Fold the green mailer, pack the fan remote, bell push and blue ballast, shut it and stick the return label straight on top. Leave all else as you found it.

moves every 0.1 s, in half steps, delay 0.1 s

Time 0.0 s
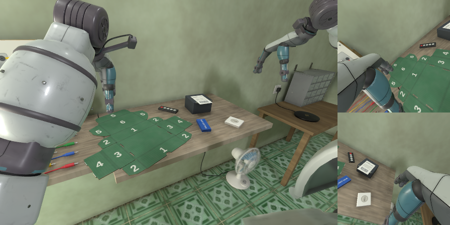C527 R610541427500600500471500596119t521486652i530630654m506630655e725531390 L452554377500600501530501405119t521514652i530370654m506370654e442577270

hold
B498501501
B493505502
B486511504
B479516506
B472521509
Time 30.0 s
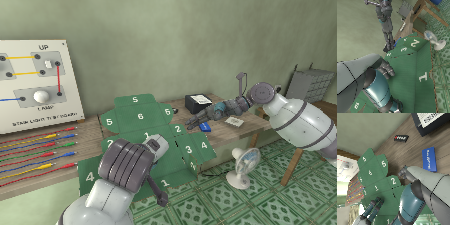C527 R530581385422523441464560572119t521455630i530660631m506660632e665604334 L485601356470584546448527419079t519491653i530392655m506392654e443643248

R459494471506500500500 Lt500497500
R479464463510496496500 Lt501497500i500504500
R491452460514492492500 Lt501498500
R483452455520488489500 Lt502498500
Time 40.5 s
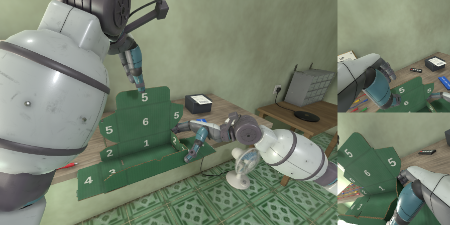C527 R511597374420545461457500590119t516485649i531634648m507634654e665619331 L478536369521592532540522411046t521475653i530409655m506409654e443580264

L496504508504488496500
L498502504502496498500
hold
hold
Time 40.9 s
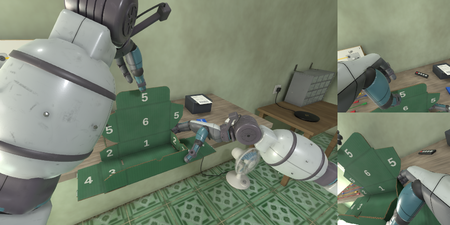C527 R511597374420545461456499590119t516485649i531634648m507634654e665619331 L477536371522590538551522417046t521475653i530409655m506409654e443582264

L500510502t500497500i500502500m500502500
L502520506500500502500t500494500i500505500m500505500
Rt499509501i499494502 L504536512502500502500e492520496
L506544514t500496500i500505500m500505500
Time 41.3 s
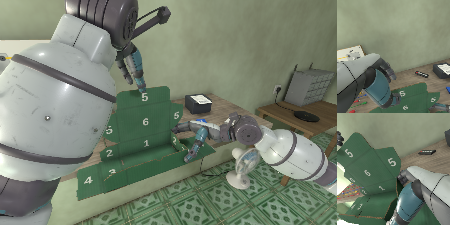C527 R511597374420545461456499590119t516485649i531634648m507634654e665619331 L477538371521590538551523417041t521473653i530411655m506411654e443583264

L504544514t500496500i500505500m500505500
L506532512i500505500m500505500
L506518506t500496500i500505500m500505500
Lt500496500i500505500m500505500
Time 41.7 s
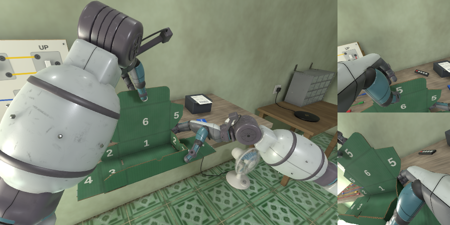C527 R511597374420545461456499590119t517485649i530634648m507633654e665620331 L478546374521590539551524417030t522467653i530418655m506417654e442588264

Lt500496500i500505500m500505500
Lt500496500i500505500m500505500
Lt500496500i500505500m500505500
Lt500496500i500505500m500505500
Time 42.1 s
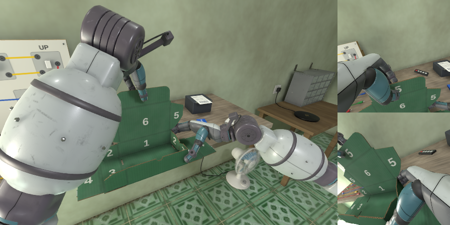C527 R511597374420545461456499590119t517485649i530634648m507633654e665620331 L478547374521590539551524417019t522463653i530424655m506423654e442589264

Lt500496500i500505500m500505500
Lt500496500i500506500m500505500
Lt499496500i500506500m500505500
L500502502t499496500i500506500m500505500
